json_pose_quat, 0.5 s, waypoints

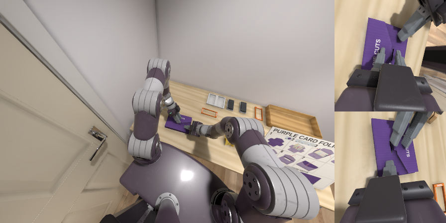R 368 122 819, 9 70 -71, 89 27 37, 0. L 383 196 833, -5 -59 -80, -92 -28 27, 30. Base. Camera -2 40 1582, 44 30 -84, 56 -83 0
{"right": {"position": [0.368, 0.122, 0.819], "rotation": [0.162, -0.497, -0.780, -0.343], "gripper": 0.000}, "left": {"position": [0.383, 0.196, 0.833], "rotation": [0.274, 0.784, -0.535, 0.153], "gripper": 0.030}, "base": [0.000, 0.000, 0.000]}

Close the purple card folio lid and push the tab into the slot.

{"right": {"position": [0.367, 0.122, 0.815], "rotation": [0.161, -0.498, -0.782, -0.340]}, "left": {"position": [0.415, 0.205, 0.827], "rotation": [0.235, 0.779, -0.549, 0.190]}}
